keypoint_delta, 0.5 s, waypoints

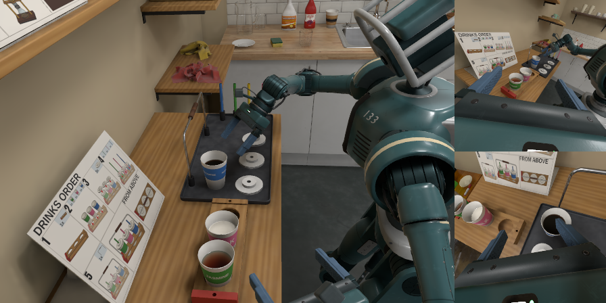R -14 621 952, -63 71 -31, -43 0 90, 100. L 75 497 383, -37 16 91, 93 0 38, 110. Base. Camera 827, -3 57 82, 100 5 0

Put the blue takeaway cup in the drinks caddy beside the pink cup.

R457529546492502506503501511 L500500500 B500500500
